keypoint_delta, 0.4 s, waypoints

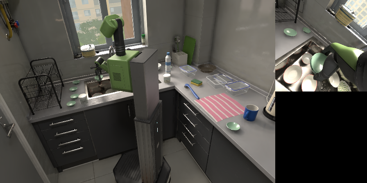R -442 743 1574, 0 100 0, -43 0 90, 71, tips 15 4 124, 23 92 125, 6 90 125, -10 43 56. Base. Camera 1710, -4 51 86, 100 8 0

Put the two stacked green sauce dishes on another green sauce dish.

R501499498494500515506499489t501522499i500489501m500490499r500500500 B583506593
